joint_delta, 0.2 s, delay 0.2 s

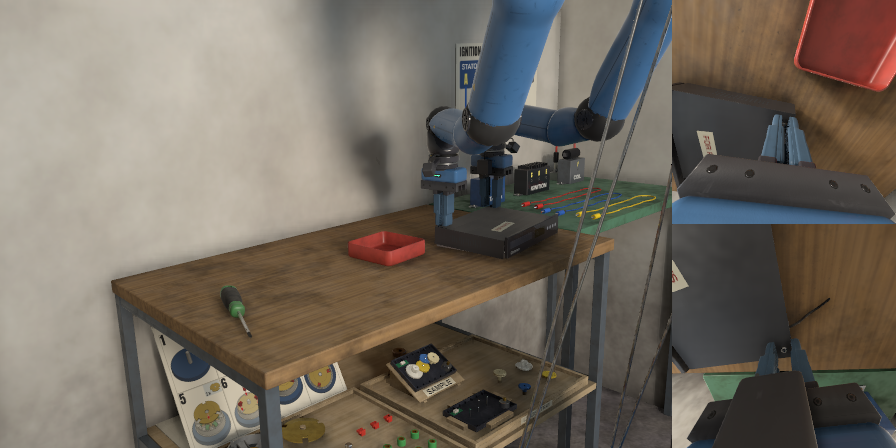R joints 10 22 73 0 -96 -109, 563 -297 65, 0 0 -100, 99 16 0, 21. L joints -33 30 60 0 -90 -47, 526 -75 65, 0 0 -100, 99 17 0, 8. Torso joints 734. Base. Camera -465 1035 427, 76 -61 -24, -63 -77 -4

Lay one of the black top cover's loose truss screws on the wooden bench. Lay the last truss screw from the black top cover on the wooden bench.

R500500503500497500487 L500500503500498500499 B500500500
